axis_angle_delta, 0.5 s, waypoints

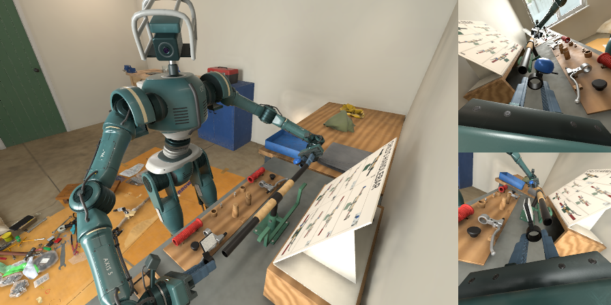R 512 -321 122, 12 97 -19, 77 3 64, 28. L 512 326 123, 11 -98 -16, -77 2 -64, 28. Base. Camera 769 -539 656, -56 67 -49, 77 64 0

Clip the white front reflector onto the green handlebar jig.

right position: 2.4 1.4 1.8; rotation: -0.86 0.50 0.05 0.2; gripper: 0.1
left position: 2.2 -1.3 1.8; rotation: -0.90 0.43 -0.06 0.7; gripper: 0.0
base: 0.0 0.0 0.0
